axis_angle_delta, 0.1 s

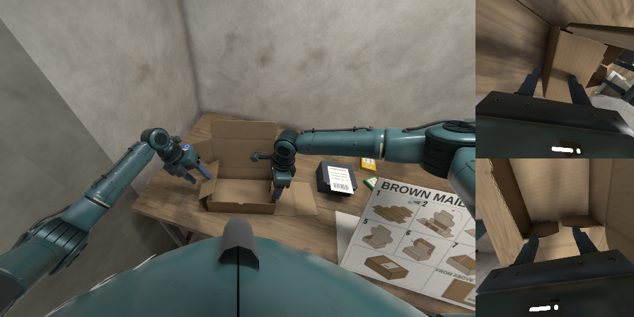R 462 -132 87, -1 1 -100, 100 -1 -1, 66. L 486 135 106, -2 -48 -88, -4 -88 48, 56. Base. Head 0 48. Camera 106 0 631, 67 0 -74, 0 -100 0

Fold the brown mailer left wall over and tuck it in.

right position: 0.2 -0.2 -0.9; rotation: -0.53 0.66 -0.53 0.6; gripper: 6.7
left position: 0.0 -1.7 -1.0; rotation: -0.89 0.44 -0.10 1.2; gripper: 6.6
base: 0.0 0.0 0.0
head: -0.1 0.0
